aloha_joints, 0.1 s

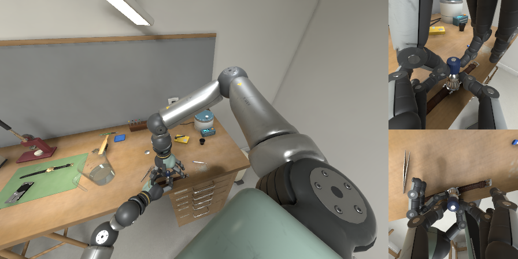R joints 103 36 -119 113 -64 2 -71, 467 -166 78, -1 4 -100, -55 -83 -3, 18, tips 0 -19 145, 23 77 146, 0 17 147, -23 77 146. L joints 10 15 -42 105 -34 -27 112, 465 -158 46, 36 -83 -43, -92 -39 -4, 20, tips 0 19 144, 23 -78 145, 0 -18 146, -23 -78 145. Torso joints 835. Base. Head -39 41. Camera 121 -54 669, 58 -47 -66, -63 -78 0
[0.183, 0.260, -0.740, 1.826, -0.588, -0.479, 1.946, 0.16, 0.000, 0.019, 0.144, 0.023, -0.078, 0.145, 0.000, -0.018, 0.146, -0.023, -0.078, 0.145, 1.796, 0.620, -2.076, 1.979, -1.125, 0.036, -1.238, 0.15, 0.000, -0.019, 0.145, 0.023, 0.077, 0.146, 0.000, 0.017, 0.147, -0.023, 0.077, 0.146, 0.835, 0.000, 0.000, 0.000, -0.680, 0.721]

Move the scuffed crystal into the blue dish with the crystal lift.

[0.172, 0.266, -0.734, 1.844, -0.577, -0.463, 1.938, 0.04, 0.000, -0.004, 0.134, 0.023, -0.078, 0.145, 0.000, 0.018, 0.125, -0.023, -0.078, 0.145, 1.812, 0.603, -2.069, 1.996, -1.149, 0.028, -1.201, 0.15, 0.000, -0.020, 0.144, 0.023, 0.077, 0.145, 0.000, 0.017, 0.146, -0.023, 0.076, 0.146, 0.835, 0.000, 0.000, 0.000, -0.680, 0.721]
